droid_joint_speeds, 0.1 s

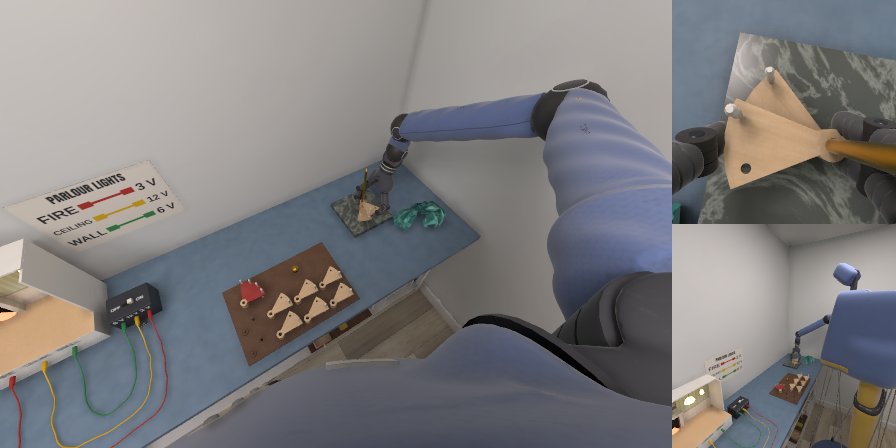R joints 78 44 -111 76 -55 22 100, 773 -328 73, -17 37 -91, 92 40 0, 76, tips 0 -50 176, 15 46 178, -15 50 178. Torso joints 929. Base. Head -14 54. Camera 129 -27 935, 56 -14 -82, -25 -97 0

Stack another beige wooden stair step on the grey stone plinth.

[0.00, 0.01, 0.00, 0.02, 0.00, -0.01, 0.01, 0.60, 0.000, -0.036, 0.005, 0.000, 0.019, 0.009, 0.000, 0.039, 0.003, 0.000, 0.000, 0.000, 0.00, 0.00, 0.00]
